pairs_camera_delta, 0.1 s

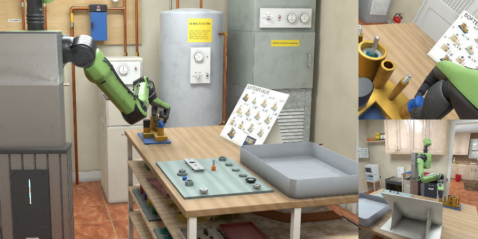R -89 20 2547, -1 98 20, 88 -8 46, 6, tips 12 31 124, 16 60 124, 7 45 63, -10 43 56. Base. Camera 1401, 0 -98 -18

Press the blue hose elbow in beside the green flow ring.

position x=+6 y=+18 z=+8 rotation rx=-0.3 ry=-0.3 rz=+0.3 grip=-6 thumb thumb_x=+9 thumb_y=+41 thumb_z=-22 index index_x=+8 index_y=-40 index_z=-23 middle middle_x=+0 middle_y=+0 middle_z=+0 ring ring_x=+0 ring_y=+0 ring_z=+0 | base forward=+0 left=+0 turn_left=+0.0
